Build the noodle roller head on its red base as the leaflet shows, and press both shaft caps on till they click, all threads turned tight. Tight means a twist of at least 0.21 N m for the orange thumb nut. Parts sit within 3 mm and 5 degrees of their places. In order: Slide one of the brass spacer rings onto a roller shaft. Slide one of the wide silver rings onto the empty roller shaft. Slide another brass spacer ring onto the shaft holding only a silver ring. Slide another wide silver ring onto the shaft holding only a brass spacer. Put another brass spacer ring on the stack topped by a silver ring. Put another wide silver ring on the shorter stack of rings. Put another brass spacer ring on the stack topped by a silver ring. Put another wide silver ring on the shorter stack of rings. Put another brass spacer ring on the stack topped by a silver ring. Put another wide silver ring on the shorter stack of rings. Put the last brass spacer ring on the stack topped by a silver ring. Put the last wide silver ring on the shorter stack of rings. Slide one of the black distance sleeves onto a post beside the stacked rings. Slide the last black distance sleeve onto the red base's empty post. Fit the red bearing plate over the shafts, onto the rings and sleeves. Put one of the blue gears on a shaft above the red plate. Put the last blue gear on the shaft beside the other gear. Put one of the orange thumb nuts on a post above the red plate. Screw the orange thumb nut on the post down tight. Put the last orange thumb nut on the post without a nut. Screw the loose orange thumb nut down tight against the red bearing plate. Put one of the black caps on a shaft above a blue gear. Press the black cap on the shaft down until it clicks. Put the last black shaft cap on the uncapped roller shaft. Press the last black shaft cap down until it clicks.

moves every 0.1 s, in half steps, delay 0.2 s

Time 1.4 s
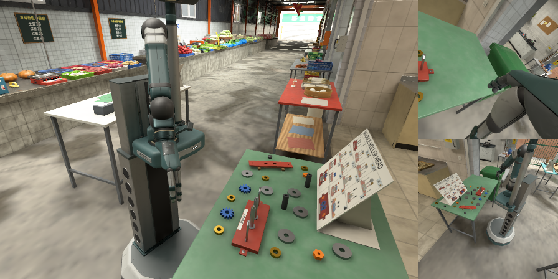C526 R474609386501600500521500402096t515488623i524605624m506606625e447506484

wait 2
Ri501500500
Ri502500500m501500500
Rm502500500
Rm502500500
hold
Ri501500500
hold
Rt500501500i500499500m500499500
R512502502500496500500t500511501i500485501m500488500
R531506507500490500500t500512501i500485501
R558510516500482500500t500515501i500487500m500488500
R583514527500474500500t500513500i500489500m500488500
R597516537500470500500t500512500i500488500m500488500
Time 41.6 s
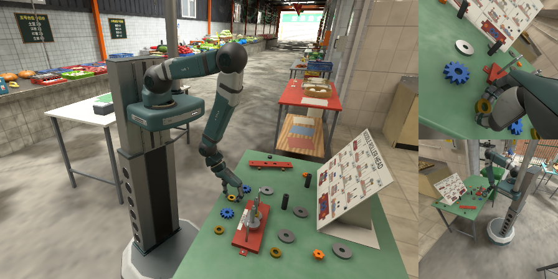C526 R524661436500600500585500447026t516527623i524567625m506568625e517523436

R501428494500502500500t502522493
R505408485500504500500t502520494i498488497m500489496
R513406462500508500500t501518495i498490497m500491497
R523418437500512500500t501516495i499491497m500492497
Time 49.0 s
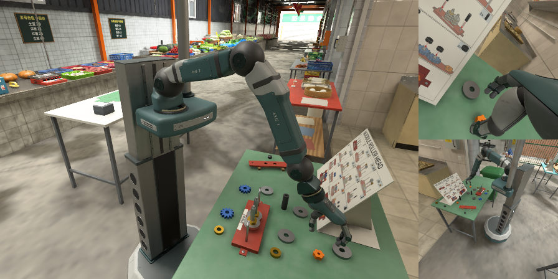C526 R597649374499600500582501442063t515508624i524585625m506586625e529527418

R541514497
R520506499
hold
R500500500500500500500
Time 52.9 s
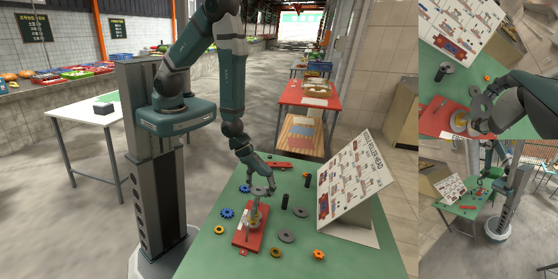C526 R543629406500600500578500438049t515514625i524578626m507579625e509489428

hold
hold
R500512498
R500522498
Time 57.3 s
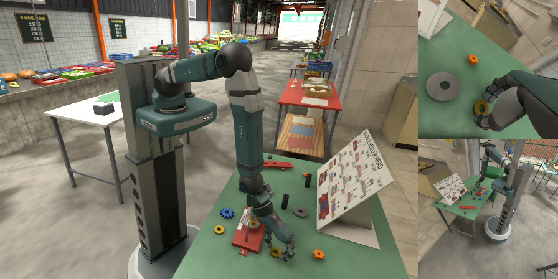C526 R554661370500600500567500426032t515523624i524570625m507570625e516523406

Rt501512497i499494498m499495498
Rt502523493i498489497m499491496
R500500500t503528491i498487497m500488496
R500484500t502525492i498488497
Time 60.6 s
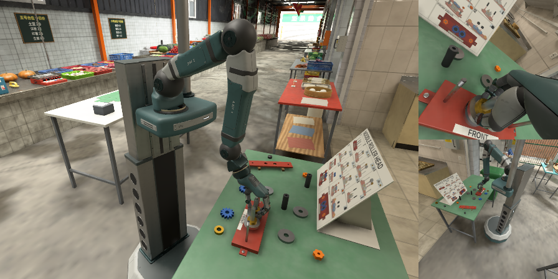C526 R543649406500600500578500437031t515524624i524570625m506569625e520508419

R498498500
R498482500i500502501
R500462500
R500438502
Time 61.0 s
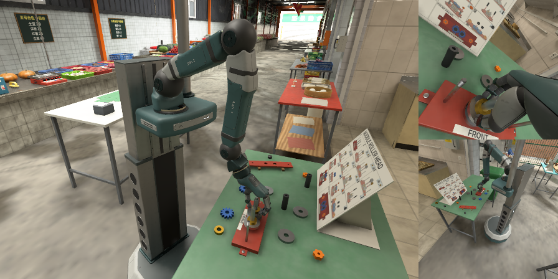C526 R543649406500600500578500437035t515522624i524573625m506572625e520508419

R501428506500498500500t500493501i500505500m500507501
R509444520500494500500t500487501i500512500m500513501
R518472536500488500500t500488500m500512500
R531504556500482500500
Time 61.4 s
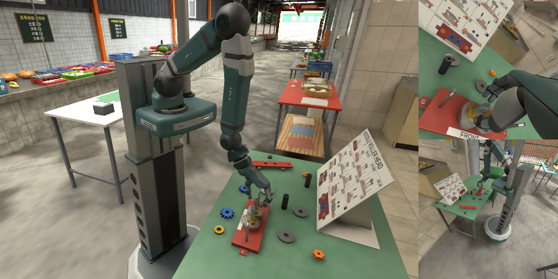C526 R543636407500600500579500438043t515518625i524576626m506576625e513494426

R540528572500476500500
R544542583500474500500
R545546589502472500500
R545546591502472500500
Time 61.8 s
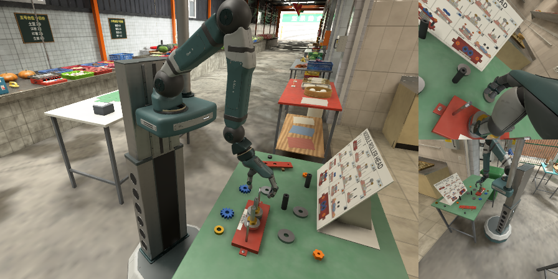C526 R550638419500600500587500450062t515508624i524586626m506586625e522498433

R545544591500472500500
R544542587500474498500
R539538580500478498500
R530528562502484498500
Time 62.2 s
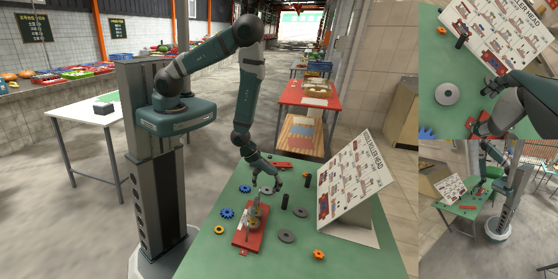C526 R559647437499600500595501469062t515508624i524586626m506586625e533507444

R519518542502490500500
R510510522500494500500
hold
hold
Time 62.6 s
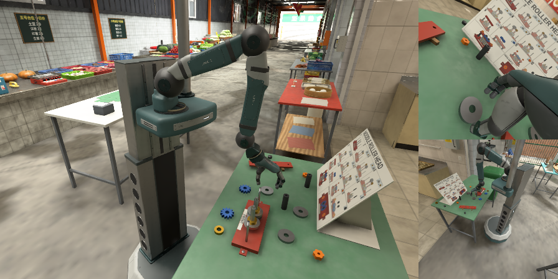C526 R564653448499600500598501479062t515508624i524586626m506586625e537512450

hold
R498520502
R498538502t500506500i500496500m500495500
R500542500
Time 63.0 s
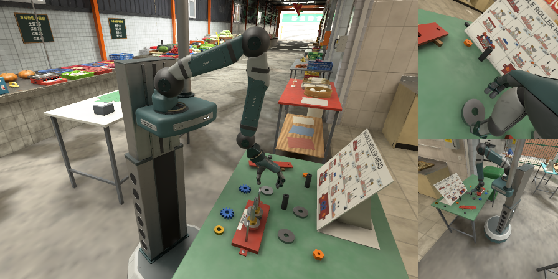C526 R565653448500600500598500480062t515508624i524586626m506586625e538514450

R502534500i500496500m500495500
R500520500t500504500i500495500m500495500
Rt500499500i500495500m500496500
Rt501511499i499494499m500495499
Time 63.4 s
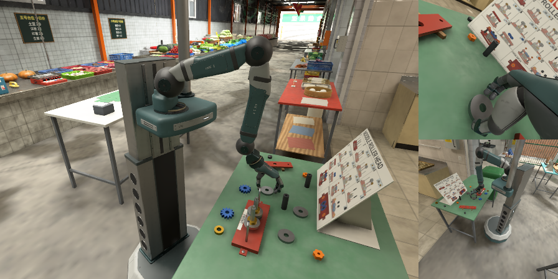C526 R565661448500600500598500480053t515513624i524581626m506581625e540520450

Rt502524496i499489499m500490498
R496502499t502531493i499487498m500488497
R499484496t502527494i499488498m500489497
R497462491500502500500t501524495i499486498m500487497
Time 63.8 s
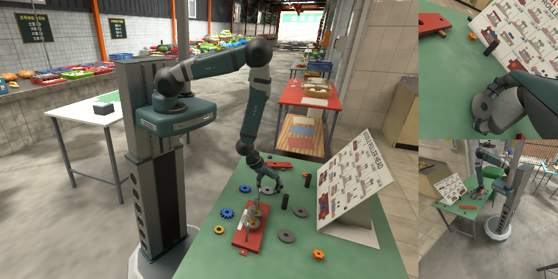C526 R565661449500600500598500480048t515516624i524580625m506579625e540520450

R492434476500506500500t501521497i499488499m500489498
R486414461500512500500t501518497i499490499m500491498
R483408446500516500500t501515498i499492499m500492499
R476410437500518500500t501512498i499494499m500494499
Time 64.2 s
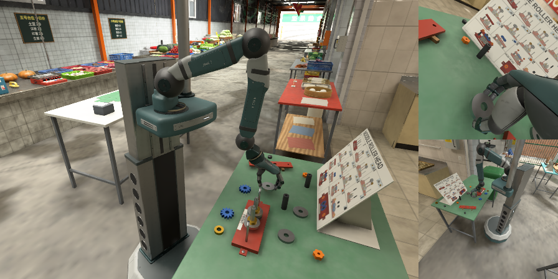C526 R563649444500600500597500475048t515515624i524579626m506579625e534508448

R468422429500520502500t501510499i499495499m500495499
R459434420500524502500
R450450412500528500500
R443466407500530500500t501512499i499494500m500494499
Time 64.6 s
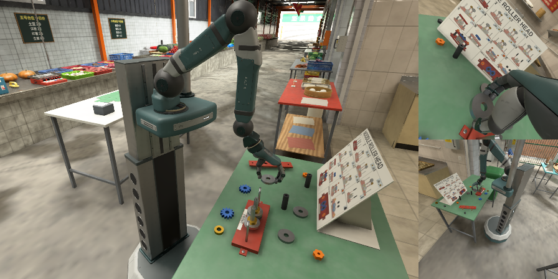C526 R557632430500600500592500461049t515514624i524579625m506579625e520492441

R440480402500530502500t501514499
R443490399500532502500t501514498
R448502402500530500500i500493499
R455512407498526500500t501513498
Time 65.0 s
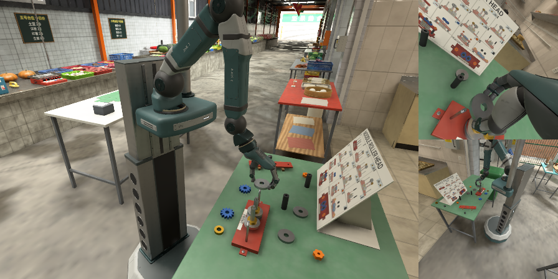C526 R545627411500600501581501441049t515515625i524580626m506579625e510487432

R468516427498520500500t501512498
R478514450500512500500
R489508472498506502500
R494502489
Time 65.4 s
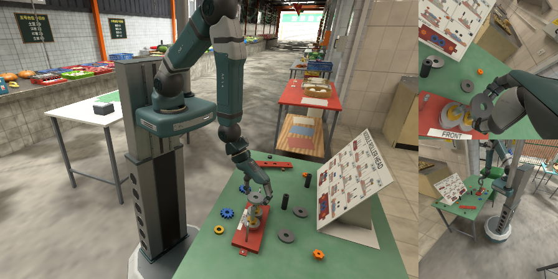C526 R539630396500600501571500430049t515515624i524579625m507579625e506490423

hold
hold
R498514498
R498528498
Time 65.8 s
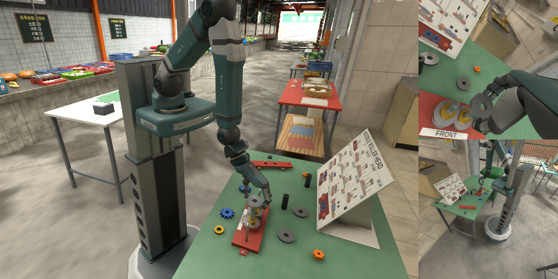C526 R538630395500600500571500430049t515515624i524579625m507579625e506490422

R498534498
R500536500
R500548502
R500560500t500510499i499496500m500495499
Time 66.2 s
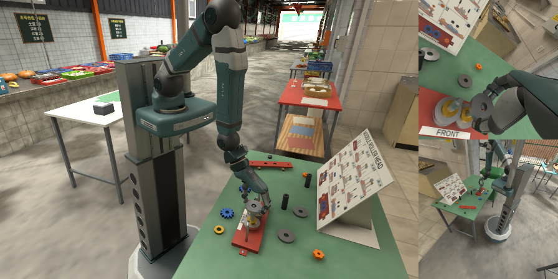C526 R538637395500600500571500429049t515514624i524579625m507579625e509497418

R500556500t500503500i500498500m500498500
R500538500t500499500i500501500m500501500
R500516500t500497500i500503500m500503500
Rt500495500i500505500m500505500
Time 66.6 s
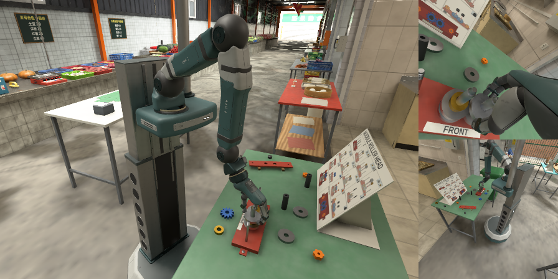C526 R538648395500600500571500430051t515513624i524580625m507579626e514507413

Rt500496500
R500502502i500502500m500503500
R500498502t500499500
R498478500
